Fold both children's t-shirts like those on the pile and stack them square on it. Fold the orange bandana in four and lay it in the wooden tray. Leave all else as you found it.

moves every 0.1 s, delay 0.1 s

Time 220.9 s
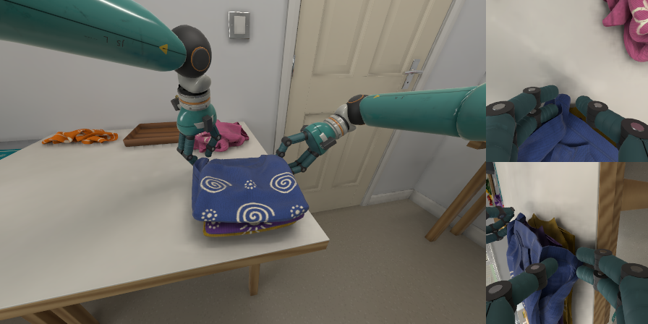C530 R527560348419556484554583511020t500481645i512518646m488518647e582508286 L477554348494596529569483570019t500518645i512483647m488483646e436483273 E488530

R499500500t500499501 Lm500500501
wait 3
R499501500t500502500i500498500m500498500 Lt500498499i500502499m500502499
R500502500t500508497i500493498m500493498 Lt500494498i500505498m500506498
Rt500517493i500487495m500486495 Lt500499499i500502499m500502499
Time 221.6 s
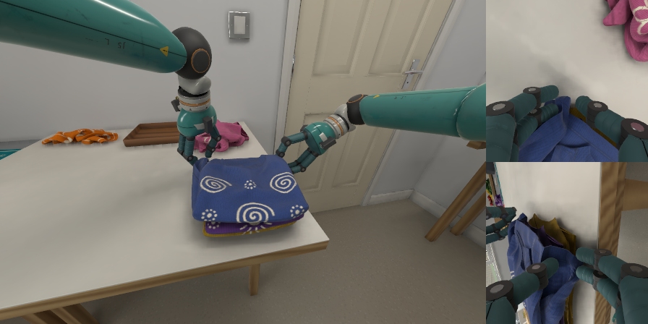C530 R527560349418555484554583511018t500482645i512517646m488517647e582508286 L477554348494596529569483570017t500518645i512483646m488483647e436483273 E488530

R500503500t500524488i500481492m500480492 Lt500493498i500506498m500507498
R501502500t500520489i500484493m500483492 Lt500500502i500501501m500502501
R501501500t500512494i500489496m500489495 L500500500t500498500i500501500m500502500
R502502500t500507498i500492498m500493498 Lt500491496i500507498m500508497
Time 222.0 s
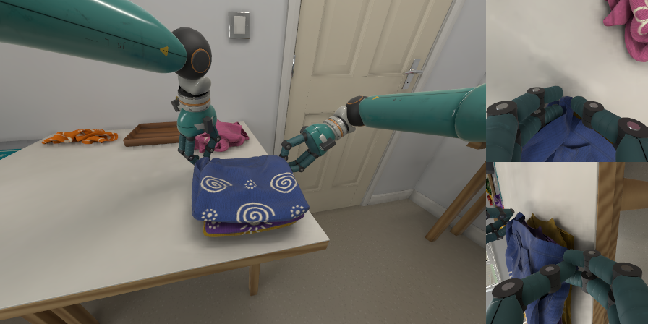C530 R527561348418556484554583511000t500500638i512505642m488502641e581508286 L477554348494596529569483570009t500514645i512487646m488488646e436483273 E488530

Rt500504500i500494499m500496499 Lt500497501i500503501m500503501
R501502501t500489507i500506504m500507504
Rt500493504i500503502m500504502 Lt500501501i500500501m500500501
R501502500t500503499i500495498m500496499 Lt500489495i500509496m500510496
